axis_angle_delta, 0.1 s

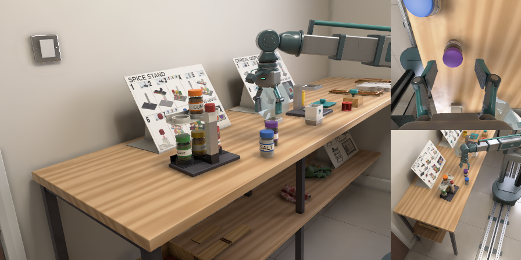R 468 -485 128, 0 0 -100, 0 -100 0, 66. Base. Camera 1442 120 391, -69 -67 -27, -68 73 -7

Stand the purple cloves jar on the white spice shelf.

position: -0.7 0.7 -0.5; rotation: 0.56 0.81 -0.17 0.3
base: 0.0 0.0 0.0
